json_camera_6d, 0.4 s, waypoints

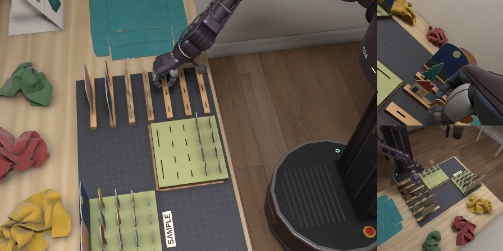R -71 -122 1386, -7 56 83, -99 9 -14, 7, tips 13 25 105, 13 53 105, 6 37 62, -8 34 55, -18 33 50. Base. Camera 1206, 0 -56 -83
{"arm": {"position": [-0.071, -0.122, 1.386], "rotation": [0.148, 0.824, -0.547, -0.987, 0.086, -0.137], "gripper": 0.007, "thumb": [0.013, 0.025, 0.105], "index": [0.013, 0.053, 0.105], "middle": [0.006, 0.037, 0.062], "ring": [-0.008, 0.034, 0.055], "little": [-0.018, 0.033, 0.050]}, "base": [0.000, 0.000, 0.000]}

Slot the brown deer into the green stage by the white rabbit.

{"arm": {"position": [-0.126, -0.157, 1.416], "rotation": [0.157, 0.823, -0.546, -0.985, 0.089, -0.149], "gripper": 0.007, "thumb": [0.013, 0.025, 0.105], "index": [0.013, 0.054, 0.106], "middle": [0.006, 0.037, 0.061], "ring": [-0.008, 0.034, 0.055], "little": [-0.018, 0.033, 0.050]}, "base": [0.000, 0.000, 0.000]}
